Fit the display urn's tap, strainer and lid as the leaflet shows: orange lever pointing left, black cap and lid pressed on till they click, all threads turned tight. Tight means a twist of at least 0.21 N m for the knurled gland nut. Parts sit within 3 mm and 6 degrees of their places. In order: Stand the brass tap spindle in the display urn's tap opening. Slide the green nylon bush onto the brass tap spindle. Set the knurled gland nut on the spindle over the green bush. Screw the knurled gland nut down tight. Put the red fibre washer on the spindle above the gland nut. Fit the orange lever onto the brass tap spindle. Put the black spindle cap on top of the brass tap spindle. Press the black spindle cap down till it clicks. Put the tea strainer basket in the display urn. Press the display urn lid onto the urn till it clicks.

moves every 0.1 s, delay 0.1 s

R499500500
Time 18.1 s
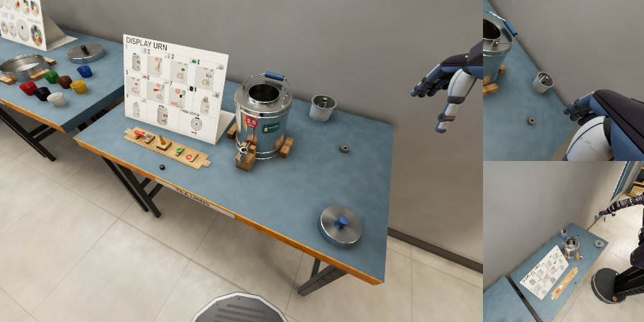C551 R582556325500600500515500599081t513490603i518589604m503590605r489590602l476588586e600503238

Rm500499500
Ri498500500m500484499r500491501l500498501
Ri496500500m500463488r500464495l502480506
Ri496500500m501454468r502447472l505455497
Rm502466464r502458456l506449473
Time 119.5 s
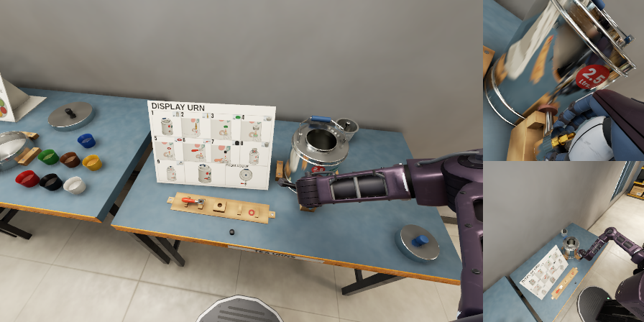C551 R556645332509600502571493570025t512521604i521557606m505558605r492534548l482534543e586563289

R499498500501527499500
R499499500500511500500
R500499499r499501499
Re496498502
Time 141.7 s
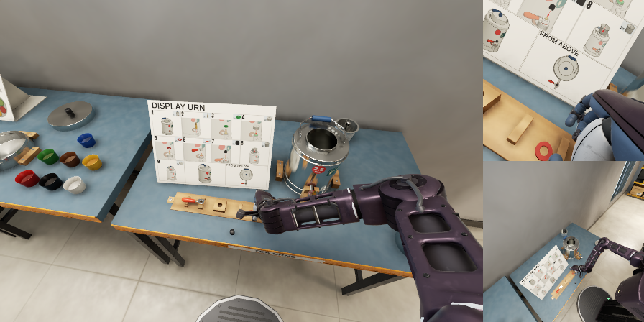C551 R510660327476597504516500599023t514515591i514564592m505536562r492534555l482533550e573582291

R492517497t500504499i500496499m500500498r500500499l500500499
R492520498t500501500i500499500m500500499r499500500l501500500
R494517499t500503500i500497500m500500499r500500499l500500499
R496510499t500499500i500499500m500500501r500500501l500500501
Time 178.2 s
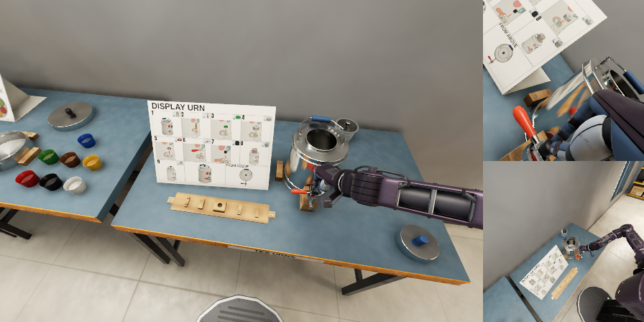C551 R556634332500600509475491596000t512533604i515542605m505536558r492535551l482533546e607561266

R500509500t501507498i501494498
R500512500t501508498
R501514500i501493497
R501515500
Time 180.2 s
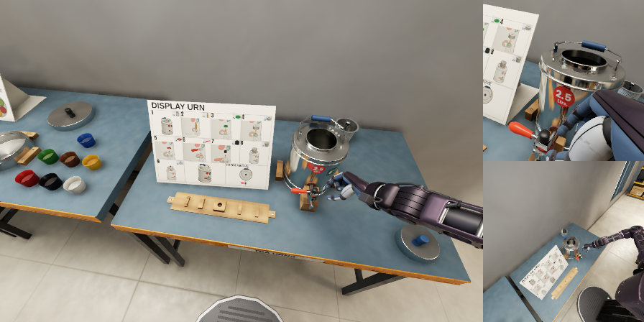C551 R563630326445583510510495599010t513523604i513556605m505536562r492533556l482533550e614561250

R504501495498506512500
R502501497499503506500
hold
hold
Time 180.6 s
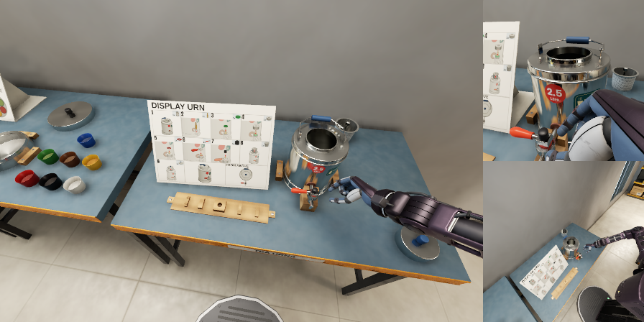C551 R564630324434574512518500598010t513523604i513556605m505536562r492533556l482533550e614562246

hold
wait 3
R498502498501504501500t500487500i500513500
R499505496501508502500t500484500i500516500
R501507492501512502500
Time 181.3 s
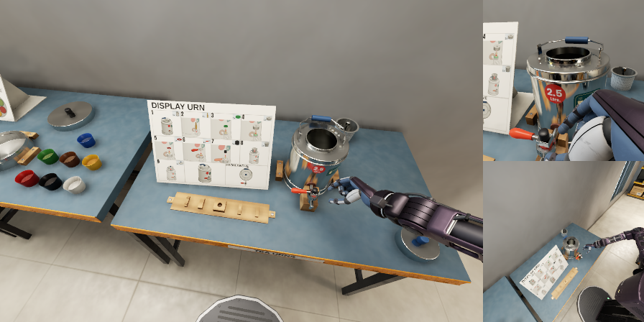C551 R564630324434574515521499598020t513517604i513563606m505536562r492533556l482533550e614564244

R502507492501515502500
R502508492502517502500
R502508493502517502500
R502507493502515502500e495515485
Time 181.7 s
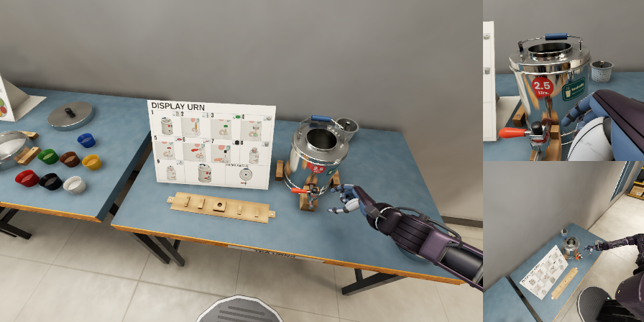C551 R565634321437572529541499591034t512507604i513571605m505536562r492533556l482533550e613575235

R501506495501512502500e496510490
R500503498501507501500
hold
R499500500
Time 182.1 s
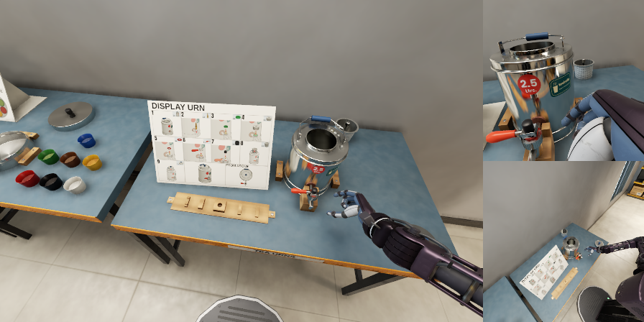C551 R566636320440570539554498584034t512507604i513571605m505536562r492533556l482533550e611580230

hold
hold
B502499500
B508494500
B518486500
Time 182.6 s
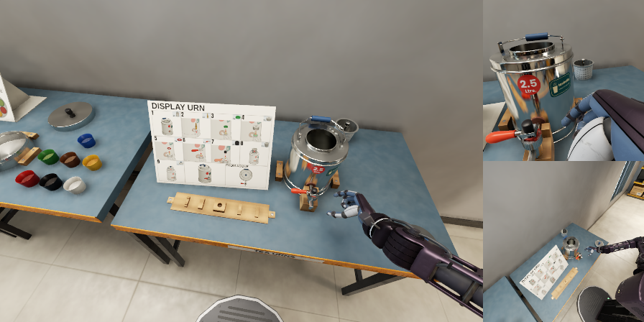C551 R566636320440570539554498584034t512507604i513571605m505536562r492533556l482533550e611580230

B529477500
B538470500
B544465499
B548462499
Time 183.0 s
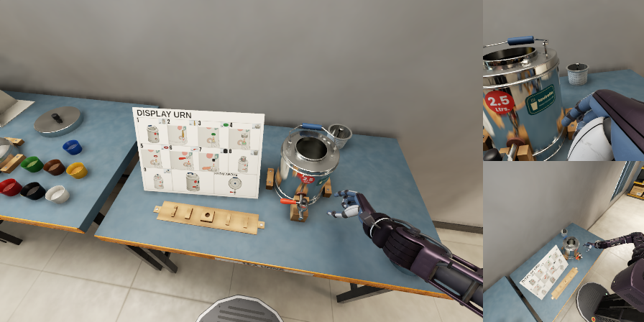C551 R567636320440570539554498584034t512507604i513571605m505536562r492533556l482533550e610580228

B550461500
B549462500
B543466500
B536472499
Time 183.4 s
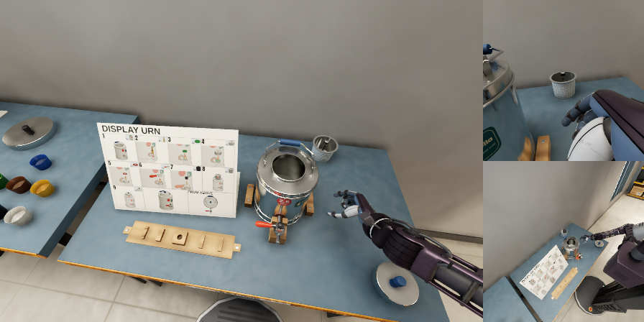C551 R566636320440570539554498584034t512507604i513571605m505536562r492533556l482533550e609580227

B526480500
B516488500
hold
hold
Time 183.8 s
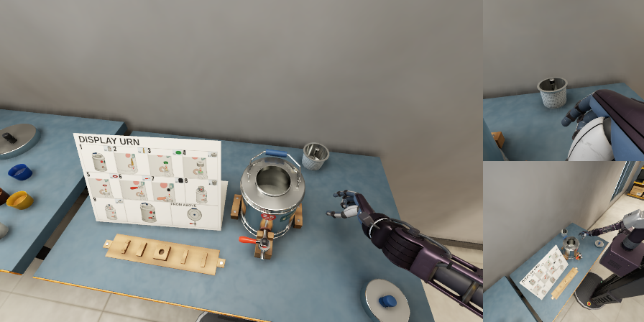C551 R565636319440570539553499585034t512507604i513571605m505536562r492533556l482533550e610580229

hold
hold
hold
hold
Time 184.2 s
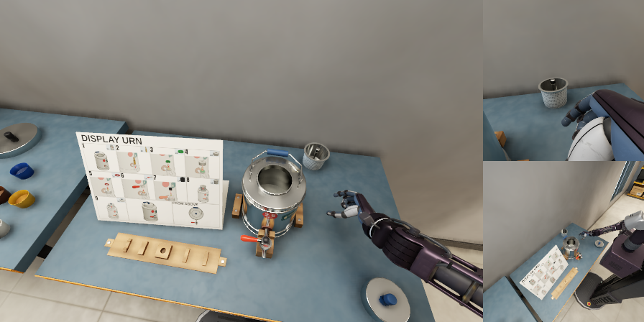C551 R566636320440570539553498584034t512507604i513571605m505536562r492533556l482533550e612580230

hold
hold
R501501511500502500500
R503502525500505501500
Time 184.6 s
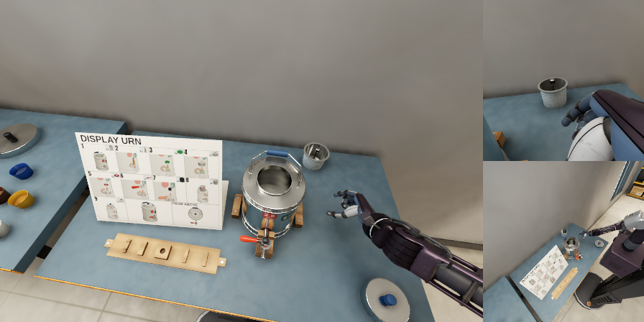C551 R566636320440570539554498584034t512507604i513571605m505536562r492533556l482533550e611580230

R506504540501508501500
R508505549501510501500
R509505553501511502500
R509505555501511502500e481518539
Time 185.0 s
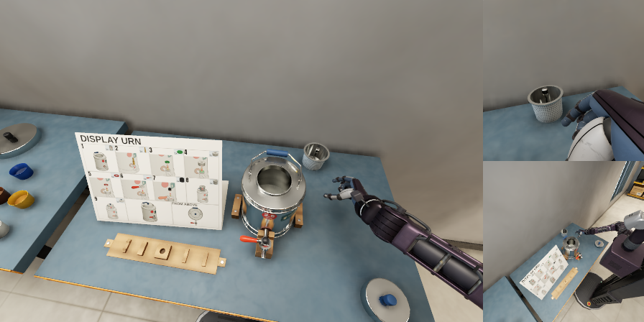C551 R569638337444568547563499578034t512507604i513571605m505536562r492533556l482533550e607587238

R509505555501511501500e478516541
R509505555501512501500e475514542
R509505553501512501500
R508504550501511501500
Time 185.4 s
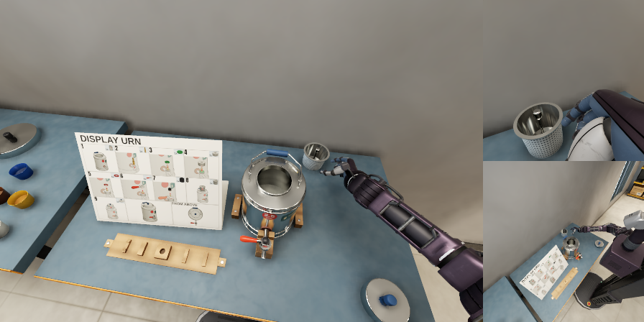C551 R573640359450566556574500567034t512507604i513571605m505536562r492533556l482533550e599594255

R506503540501508501500
R504502528501506501500
R502501514501504500500
hold
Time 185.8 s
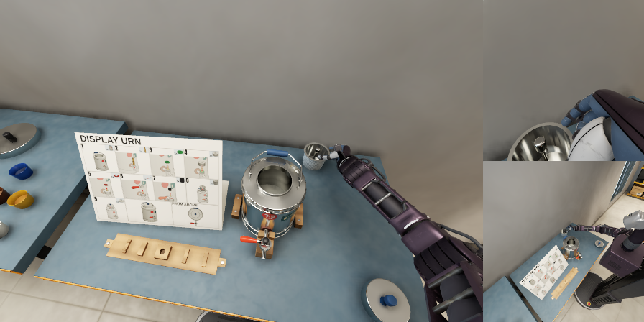C551 R576641374454565561580501560034t512507604i513571605m505536562r492533556l482533550e589596268

hold
hold
R499499499
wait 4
R496503504t500506500i500495500
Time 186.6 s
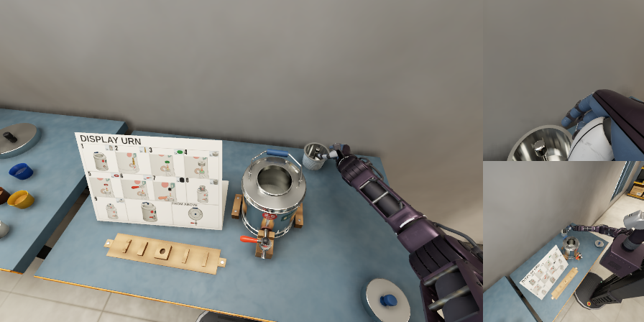C551 R576641375455565562581500559034t512507604i513571605m505536562r492533556l482533550e587597269

R493506509
R491508512t500506500i500495500
R492508511t500504500i500495500
R493508509t500504500i500495500
